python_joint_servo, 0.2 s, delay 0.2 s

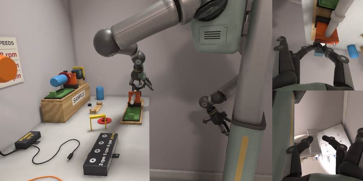R joints -42 15 -28 100 33 -95 86, -41 -222 717, -61 -17 -78, 10 -99 14, 25, tips 0 -22 145, 23 102 129, 0 21 146, -23 101 131. L joints 62 32 -85 110 -52 -32 5, 491 -30 972, 29 -45 -85, 81 58 -3, 20, tips 0 20 144, 23 -89 140, 0 -18 146, -23 -83 143. Torso joints 874. Base. Camera -83 851 1241, 54 -80 -27, -83 -56 -1
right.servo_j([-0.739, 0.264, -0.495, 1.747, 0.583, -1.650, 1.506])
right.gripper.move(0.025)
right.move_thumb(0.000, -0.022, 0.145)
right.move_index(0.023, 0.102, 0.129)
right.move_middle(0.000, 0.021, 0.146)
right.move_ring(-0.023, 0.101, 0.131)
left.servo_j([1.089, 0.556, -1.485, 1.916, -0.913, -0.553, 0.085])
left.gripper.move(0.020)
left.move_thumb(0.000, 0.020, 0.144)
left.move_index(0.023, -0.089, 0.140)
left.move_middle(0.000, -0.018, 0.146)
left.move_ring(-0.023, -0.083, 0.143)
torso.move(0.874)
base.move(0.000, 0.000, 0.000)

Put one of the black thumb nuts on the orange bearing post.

right.move_index(0.023, 0.102, 0.130)
right.move_ring(-0.023, 0.103, 0.128)
left.servo_j([1.072, 0.552, -1.492, 1.893, -0.891, -0.549, 0.060])
left.gripper.move(0.006)
left.move_thumb(0.000, 0.019, 0.144)
left.move_index(0.023, -0.090, 0.140)
left.move_middle(0.000, -0.017, 0.146)
